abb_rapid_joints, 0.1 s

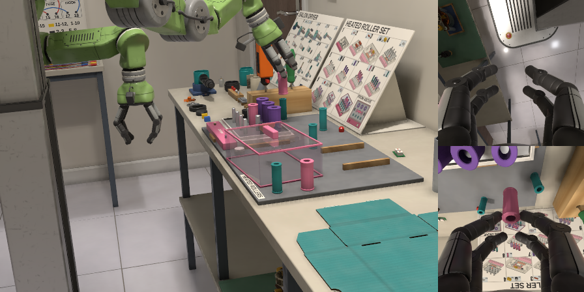R joints -50 39 21 46 12 -106 -5, 565 240 952, 47 -2 -88, 7 100 1, 23, tips 18 -19 147, 18 20 147, -18 14 145, -18 -14 145. L joints -15 -64 18 139 143 114 142, 140 183 821, 0 0 -100, -96 26 0, 40, tips 18 28 147, 18 -28 147, -18 -28 147, -18 28 147. Torso joints 724. Base. Camera 51 -1343 1245, 18 94 -29, 98 -21 -6
T_ROB_R: MoveAbsJ [-50.4,39.1,20.8,45.7,11.6,-106.4,-4.6], vmax, fine, tool0;
T_ROB_R: g_MoveTo 23.5;
T_ROB_R: Set_thumb [18.4,-19.3,146.6];
T_ROB_R: Set_index [18.4,20.2,146.7];
T_ROB_R: Set_middle [-18.4,13.9,145.1];
T_ROB_R: Set_ring [-18.4,-13.9,145.1];
T_ROB_L: MoveAbsJ [-14.6,-63.8,18.2,138.6,142.6,113.8,141.8], vmax, fine, tool0;
T_ROB_L: g_MoveTo 40.3;
T_ROB_L: Set_thumb [18.3,28.4,146.9];
T_ROB_L: Set_index [18.4,-27.9,147.1];
T_ROB_L: Set_middle [-18.4,-27.8,146.6];
T_ROB_L: Set_ring [-18.4,28.1,146.7];
Set_torso [724.4];
Set_base [0.0,0.0,0.0];

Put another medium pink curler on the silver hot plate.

T_ROB_R: MoveAbsJ [-55.0,34.7,27.3,46.2,15.1,-121.3,17.9], vmax, fine, tool0;
T_ROB_R: g_MoveTo 8.5;
T_ROB_R: Set_thumb [18.4,-15.1,145.2];
T_ROB_R: Set_index [18.4,15.3,145.7];
T_ROB_R: Set_middle [-18.4,14.8,145.2];
T_ROB_R: Set_ring [-18.4,-15.9,145.5];
T_ROB_L: MoveAbsJ [-14.8,-63.7,18.2,138.6,142.5,113.8,141.9], vmax, fine, tool0;
T_ROB_L: g_MoveTo 40.4;
T_ROB_L: Set_thumb [18.3,28.9,146.8];
T_ROB_L: Set_index [18.4,-28.7,147.0];
T_ROB_L: Set_middle [-18.4,-27.9,146.5];
T_ROB_L: Set_ring [-18.4,27.9,146.9];
Set_base [-0.1,-0.1,0.0];
